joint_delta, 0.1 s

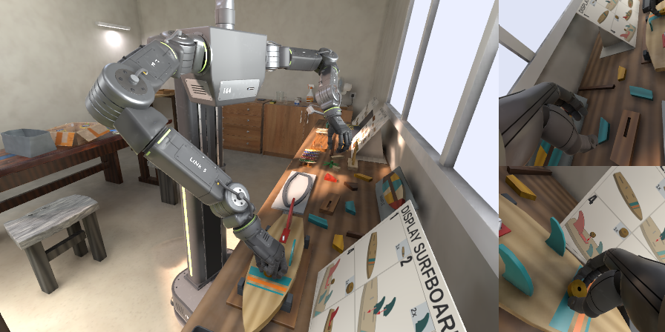R joints 68 56 -118 92 16 -19 75, 487 -276 63, 0 0 -100, 94 35 -1, 20, tips 13 24 104, 20 56 106, 5 55 105, -9 34 52, -18 34 47. L joints 96 74 -127 134 33 -42 61, 404 221 230, 0 0 -100, -91 41 0, 30, tips 12 -17 104, 17 -60 105, 3 -61 105, -11 -61 102, -23 -63 92. Torso joints 899. Base. Camera 737 -643 517, -61 69 -39, 75 66 2

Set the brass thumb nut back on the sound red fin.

R512505493511509495495485t502517494i498489497m500492497r500500499l500500498 Lt499500500r500500500l500500500 B500500500
